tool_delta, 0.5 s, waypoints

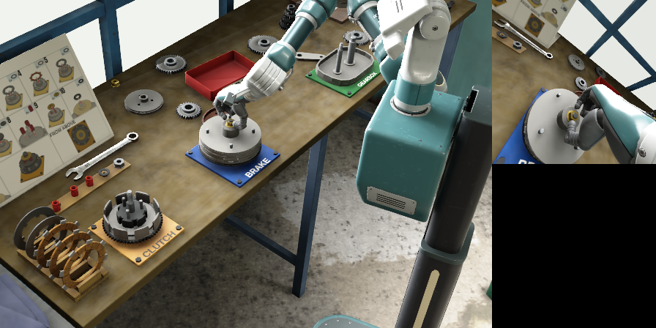R -3 1091 1372, 1 100 0, -70 0 72, 15, tips 17 26 106, 17 68 108, 6 44 74, -10 40 66, -21 39 60. Base. Camera 2044, 2 67 74, 100 -3 0

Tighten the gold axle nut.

R500501500500500401492t501505500i501492500m500500500r500500500l500500500 B500500500
